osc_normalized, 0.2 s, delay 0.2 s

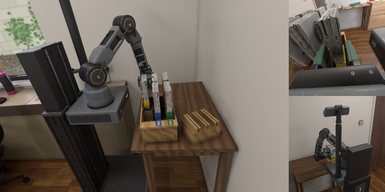R 317 67 212, 8 -100 0, -100 -8 0, 40. Base. Camera 437 -743 606, -15 86 -49, 99 10 -12

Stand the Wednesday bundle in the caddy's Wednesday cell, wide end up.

[0.114, 0.207, 0.125, 0.203, 0.013, 0.001, -0.78, 0.000, 0.000, 0.000]
